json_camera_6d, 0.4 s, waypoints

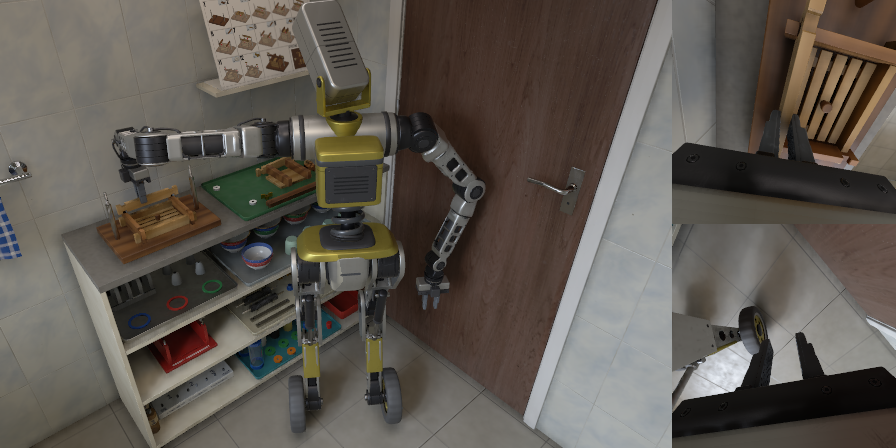R 348 301 1869, 0 84 55, 99 -6 9, 30. L -628 -84 1630, 0 83 55, 65 42 -63, 11. Base. Camera 1743, 0 -84 -55
{"right": {"position": [0.348, 0.301, 1.869], "rotation": [-0.105, -0.547, 0.831, 0.994, -0.060, 0.086], "gripper": 0.030}, "left": {"position": [-0.628, -0.084, 1.630], "rotation": [0.757, -0.363, 0.543, 0.653, 0.416, -0.633], "gripper": 0.011}, "base": [0.000, 0.000, 0.000]}

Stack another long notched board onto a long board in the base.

{"right": {"position": [0.348, 0.301, 1.869], "rotation": [-0.105, -0.547, 0.831, 0.994, -0.060, 0.086], "gripper": 0.030}, "left": {"position": [-0.628, -0.073, 1.636], "rotation": [0.757, -0.363, 0.543, 0.653, 0.416, -0.633], "gripper": 0.000}, "base": [0.000, 0.000, 0.000]}
